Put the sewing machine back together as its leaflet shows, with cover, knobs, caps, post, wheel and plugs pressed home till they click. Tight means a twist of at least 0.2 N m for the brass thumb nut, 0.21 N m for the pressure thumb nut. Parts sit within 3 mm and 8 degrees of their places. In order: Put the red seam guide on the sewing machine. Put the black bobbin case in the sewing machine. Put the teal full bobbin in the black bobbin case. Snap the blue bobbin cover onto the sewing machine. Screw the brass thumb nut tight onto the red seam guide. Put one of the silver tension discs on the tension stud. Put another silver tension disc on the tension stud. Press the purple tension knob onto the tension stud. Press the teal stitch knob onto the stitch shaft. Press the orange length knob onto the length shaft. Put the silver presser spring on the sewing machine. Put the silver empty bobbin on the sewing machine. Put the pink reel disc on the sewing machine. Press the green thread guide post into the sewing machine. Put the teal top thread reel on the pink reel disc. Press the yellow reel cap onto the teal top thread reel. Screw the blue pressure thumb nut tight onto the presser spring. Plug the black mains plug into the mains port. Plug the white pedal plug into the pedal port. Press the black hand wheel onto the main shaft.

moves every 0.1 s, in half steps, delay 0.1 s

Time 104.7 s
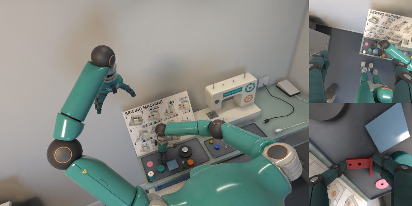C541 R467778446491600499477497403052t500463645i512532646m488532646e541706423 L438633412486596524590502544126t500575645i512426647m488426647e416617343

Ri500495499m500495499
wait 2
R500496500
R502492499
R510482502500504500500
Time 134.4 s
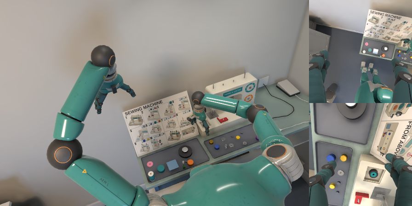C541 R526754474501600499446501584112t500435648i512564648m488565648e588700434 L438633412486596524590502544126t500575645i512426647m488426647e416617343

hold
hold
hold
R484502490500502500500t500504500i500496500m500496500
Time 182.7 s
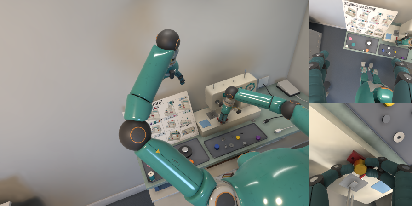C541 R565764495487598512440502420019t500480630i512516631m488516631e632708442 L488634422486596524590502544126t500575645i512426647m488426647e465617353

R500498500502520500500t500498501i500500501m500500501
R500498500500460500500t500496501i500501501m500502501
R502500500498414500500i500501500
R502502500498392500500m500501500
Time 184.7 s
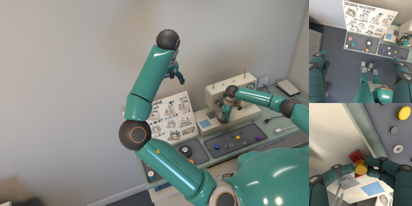C541 R565764495483598504491502400020t500480630i512517631m488517631e631706443 L488634422486596524590502544126t500575645i512426647m488426647e465617353

R500500500500560500500t500507497i500494497m500496497
R500500500500598500500
R500498500500612500500
R500498500500604498500t500504498i500495498m500497499
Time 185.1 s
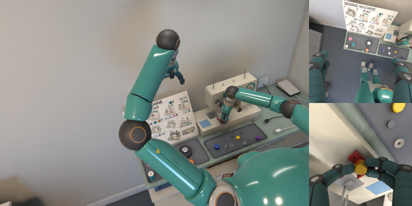C541 R565764495486598511446502416018t500481629i512517631m488516630e632708442 L488634422486596524590502544126t500575645i512426647m488426647e465617353

R500498500502562500500t500501499i500498499m500499499
R500498500502510500500t500499500i500501500m500501500
R500500500500452500500
R500500500498408500500
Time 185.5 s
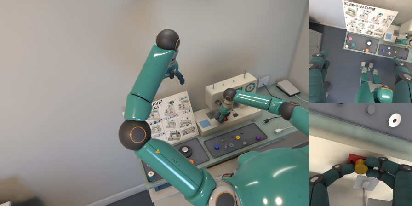C541 R565764495490598515423502436020t500480630i512517631m488517630e632708442 L488634422486596524590502544126t500575645i512426647m488426647e465617353

R500500500498390500500
R500500500500390500500t500501500i500497500
R500500500500428502500i500495500
R500500500500478500500i500495500
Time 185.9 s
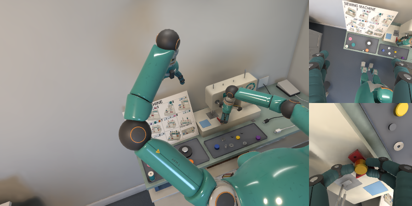C541 R565764495483598505481502402020t500480630i512517631m488518630e631706442 L488634422486596524590502544126t500575645i512426647m488426647e465617353

R500500500500538500500t500504498i500498498m500498499e506498500
R500502500500586500500t500507497i500496497m500495498
R498500500500608500500t500510495i500494496m500493497
R498500500500612498500t500508496
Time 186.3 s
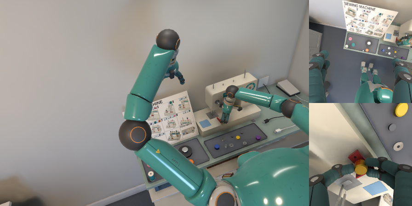C541 R566764495485598510453502412018t500481629i512516631m488517630e632707442 L488634422486596524590502544126t500575645i512426647m488426647e465617353

R498500501502582499500t500504499i500497499m500497499
R498500501502532500500t500499500i500500501m500501500
R500500502500472502500t500499500i500501500
R500500502498422500500i500501500m500501500
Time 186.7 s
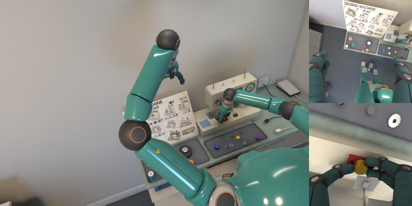C541 R566764495491598516420502440020t500480630i512517631m488518630e632708442 L488634422486596524590502544126t500575645i512426647m488426647e465617353

R500500500500394500500
R500500500500386500500
R500500500500410500500t500501500i500494500m500495501
Rm500500501
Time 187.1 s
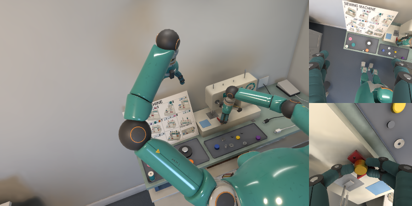C541 R565764495484598507474502403021t500480630i512517631m488518630e632706442 L488634422486596524590502544126t500575645i512426647m488426647e465617353

R500500500500516500500t500503499i500499499m500500499e500512498
R500500500500568500500t500506497i500497497m500499498
R500502500500602500500t500509495i500494495m500495497
R500498500500616500500t500509496i500493496m500494498
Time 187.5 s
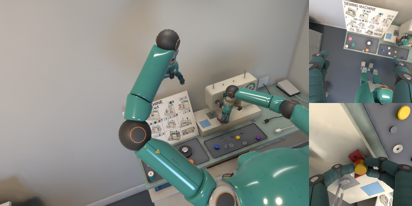C541 R565764495485598509461502408019t500481629i512517631m488517630e632708442 L488634422486596524590502544126t500575645i512426647m488426647e465617353

R498498500502598500500t500505498i500495498m500497499
R498498500502550500500t500500501i500499500m500501500
R500498500500492500500t500498500i500501500m500502500
R500500500498432500500
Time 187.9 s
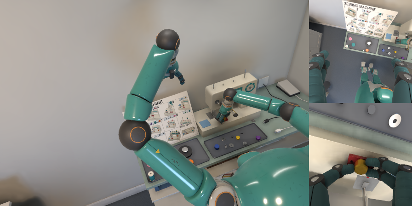C541 R566764495491598516420502441020t500481630i512517631m488517630e631710441 L488634422486596524590502544126t500575645i512426647m488426647e465617353

R500500500500396500500
R500500500500386500500
R500500500500402500500t500502500i500494500m500496501
R500500500500448500500i500494499
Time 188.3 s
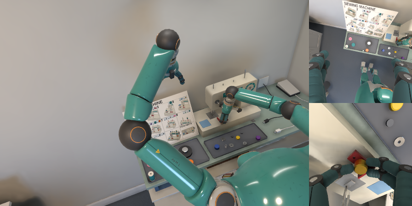C541 R565764495484598507470502405022t500479630i512518631m488518630e632707442 L488634422486596524590502544126t500575645i512426647m488426647e465617353

R500500500500502500500i500494499m500495500
R500500500500558500500t500503499i500497498m500499499
R500500500500598500500t500507497i500495497m500497498
R500500502500614500500t500510495i500493496m500495496
